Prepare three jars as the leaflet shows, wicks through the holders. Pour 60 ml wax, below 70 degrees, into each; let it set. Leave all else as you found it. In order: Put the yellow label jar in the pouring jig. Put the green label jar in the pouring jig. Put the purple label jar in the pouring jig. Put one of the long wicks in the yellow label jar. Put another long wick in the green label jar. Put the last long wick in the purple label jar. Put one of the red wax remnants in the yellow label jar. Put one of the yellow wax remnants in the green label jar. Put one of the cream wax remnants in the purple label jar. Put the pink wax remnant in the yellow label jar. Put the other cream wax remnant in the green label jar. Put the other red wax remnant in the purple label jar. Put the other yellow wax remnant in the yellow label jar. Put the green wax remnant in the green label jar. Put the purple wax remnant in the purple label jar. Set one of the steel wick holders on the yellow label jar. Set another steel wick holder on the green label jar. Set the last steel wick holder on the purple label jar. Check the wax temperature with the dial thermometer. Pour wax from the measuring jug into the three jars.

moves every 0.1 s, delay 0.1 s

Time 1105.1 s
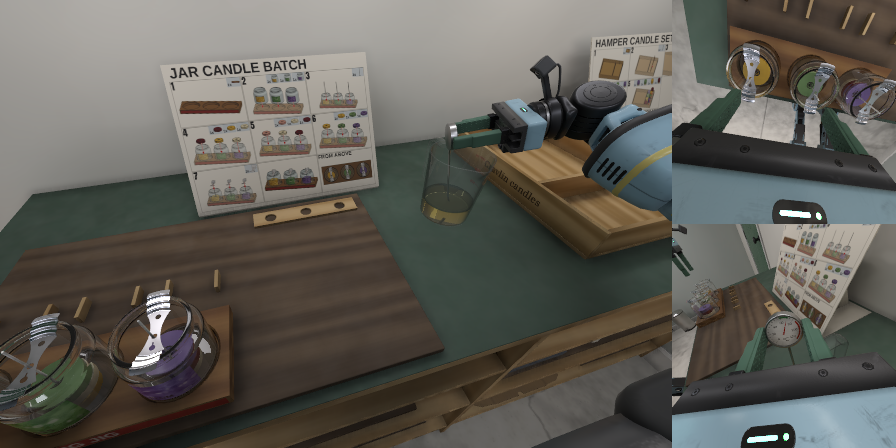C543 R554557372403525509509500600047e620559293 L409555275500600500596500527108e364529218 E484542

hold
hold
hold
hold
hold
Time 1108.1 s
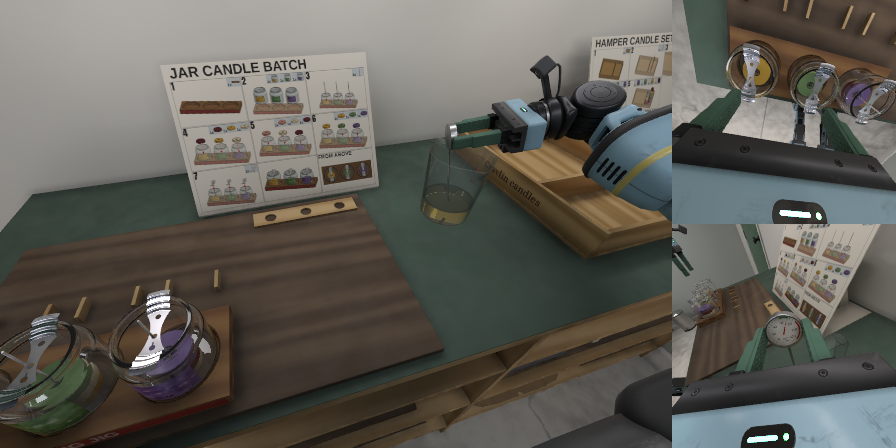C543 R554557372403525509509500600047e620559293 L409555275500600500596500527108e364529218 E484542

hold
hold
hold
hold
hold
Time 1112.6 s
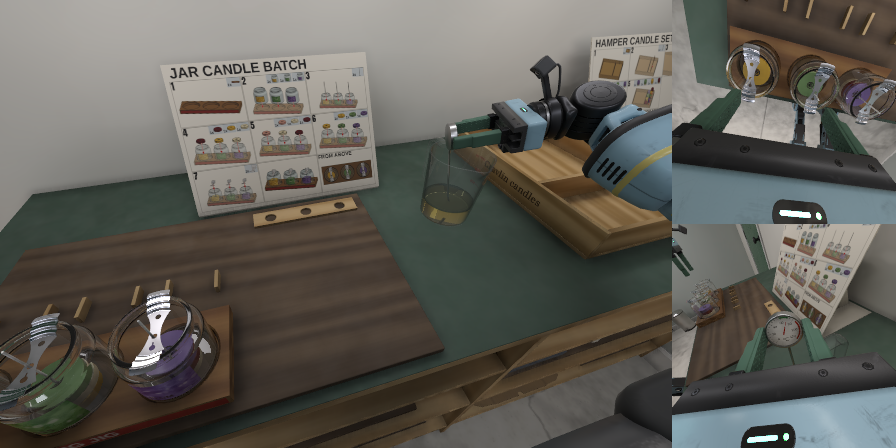C543 R554557372403525509509500600047e620559293 L409555275500600500596500527108e364529218 E484542

hold
hold
hold
hold
hold
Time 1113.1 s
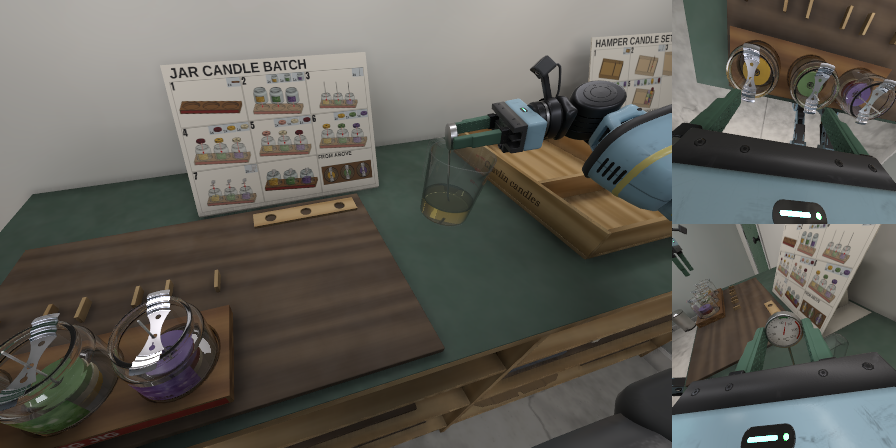C543 R554557372403525509509500600047e620559293 L409555275500600500596500527108e364529218 E484542

hold
hold
hold
hold
hold
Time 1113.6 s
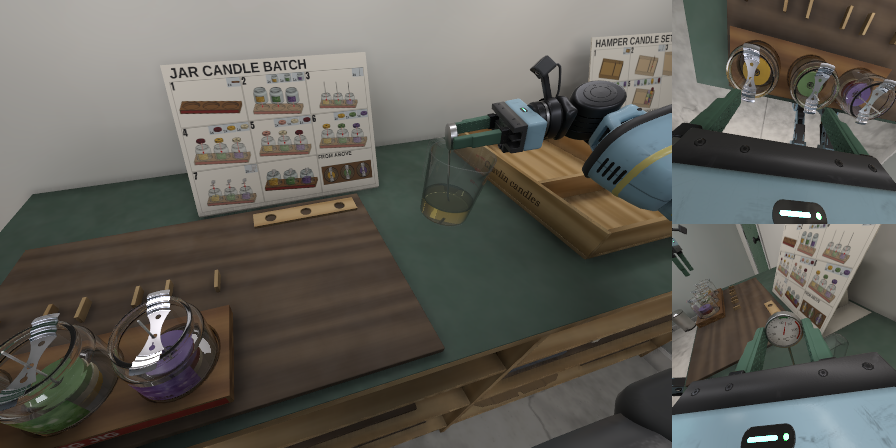C543 R554557372403525509509500600047e620559293 L409555275500600500596500527108e364529218 E484542

hold
hold
hold
hold
hold
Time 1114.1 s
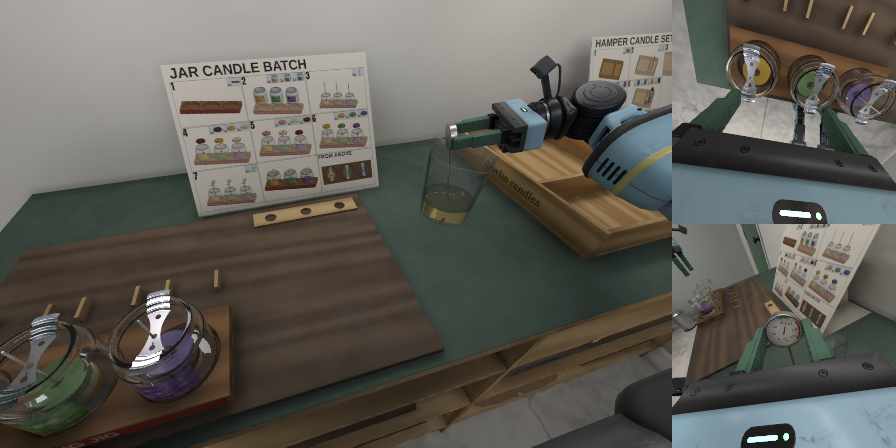C543 R554557372403525509509500600047e620559293 L409555275500600500596500527108e364529218 E484542

hold
hold
hold
hold
hold
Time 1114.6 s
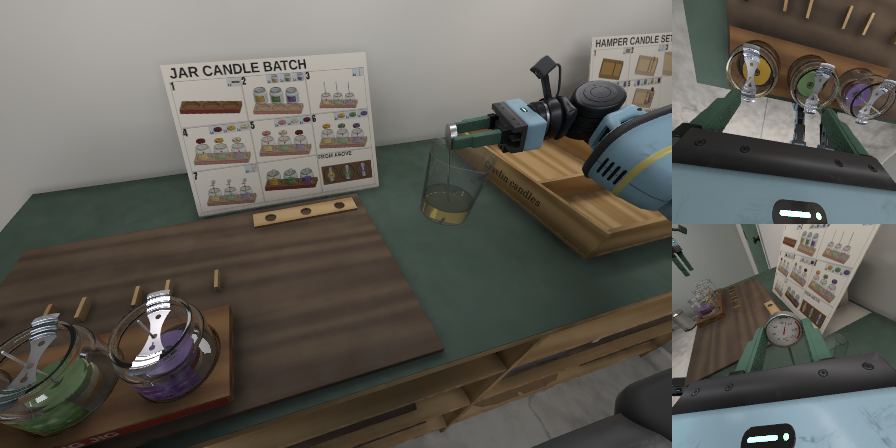C543 R554557372403525509509500600047e620559293 L409555275500600500596500527108e364529218 E484542

hold
hold
hold
hold
hold
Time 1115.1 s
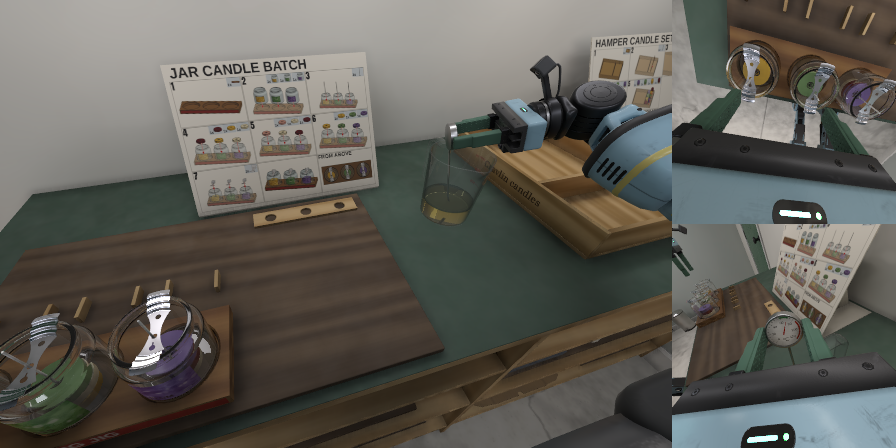C543 R554557372403525509509500600047e620559293 L409555275500600500596500527108e364529218 E484542

hold
hold
hold
hold
hold
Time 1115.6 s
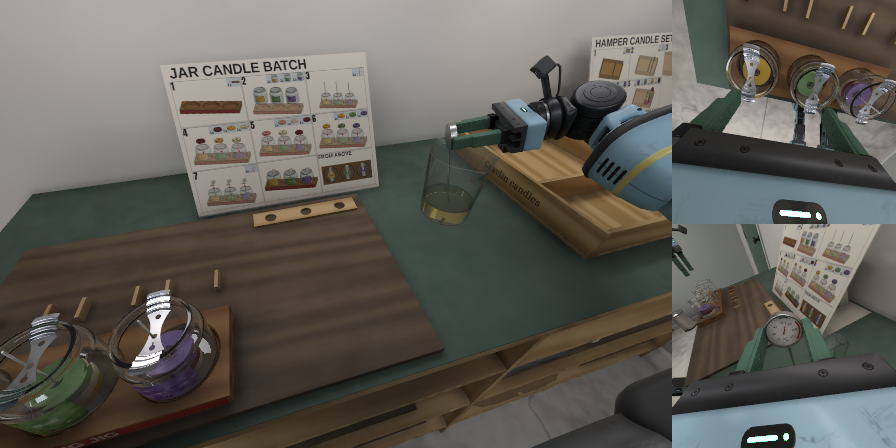C543 R554557372403525509509500600047e620559293 L409555275500600500596500527108e364529218 E484542

hold
hold
hold
hold
hold
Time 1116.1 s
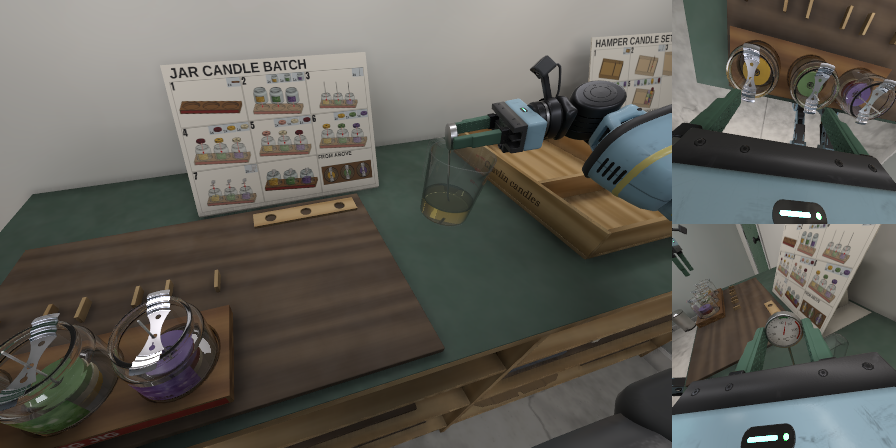C543 R554557372403525509509500600047e620559293 L409555275500600500596500527108e364529218 E484542

hold
hold
hold
hold
hold
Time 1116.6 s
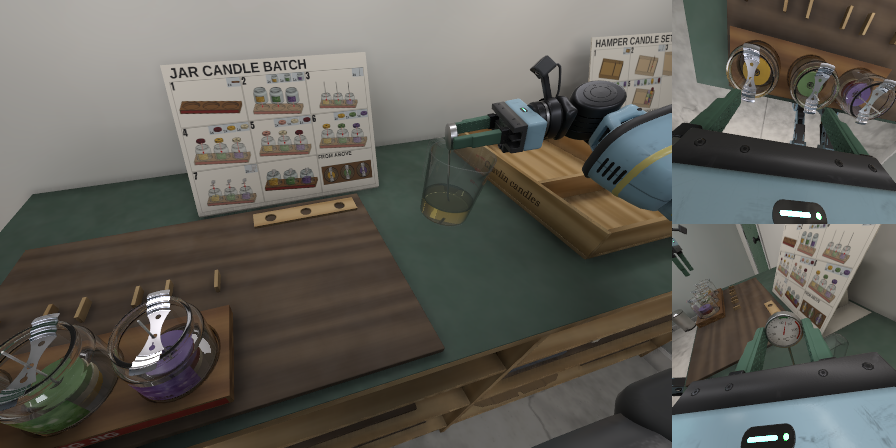C543 R554557372403525509509500600047e620559293 L409555275500600500596500527108e364529218 E484542

hold
hold
hold
hold
hold
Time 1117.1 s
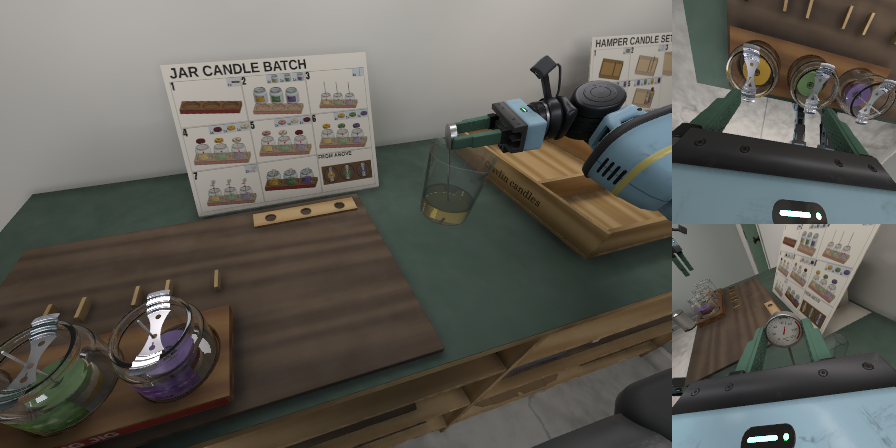C543 R554557372403525509509500600047e620559293 L409555275500600500596500527108e364529218 E484542

hold
hold
hold
hold
hold
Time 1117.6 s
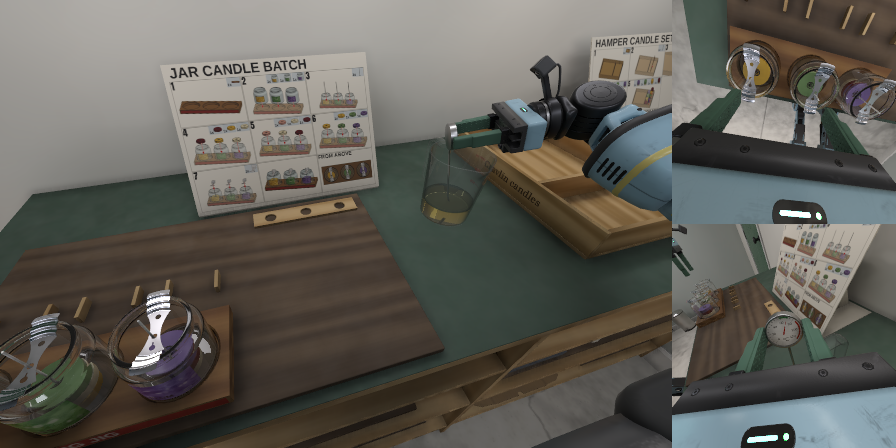C543 R554557372403525509509500600047e620559293 L409555275500600500596500527108e364529218 E484542

hold
hold
hold
hold
hold
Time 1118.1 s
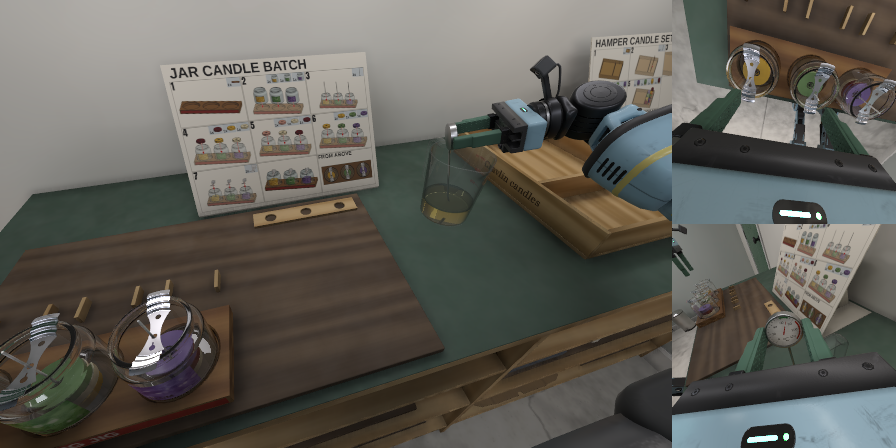C543 R554557372403525509509500600047e620559293 L409555275500600500596500527108e364529218 E484542

hold
hold
hold
hold
hold
